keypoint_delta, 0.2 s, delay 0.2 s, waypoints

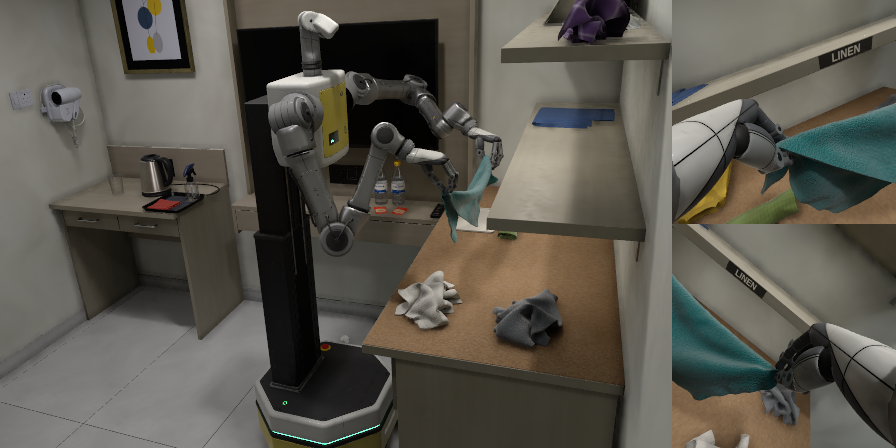R 278 553 1653, 30 95 -8, 92 -31 -23, 2, tips 19 51 133, 25 69 135, 6 69 136, -11 63 132. L 503 599 2005, 4 92 -39, -89 21 41, 0, tips 17 -41 135, 26 -55 136, 6 -54 136, -11 -51 132. Base. Camera 887, -2 36 93, 100 7 0

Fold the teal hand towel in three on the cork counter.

R495518490493501502485506504t503528486i498485495m500488495r500500500 L495474489508503511507502508t505464483i493521490m499510494r500499500 B500500500
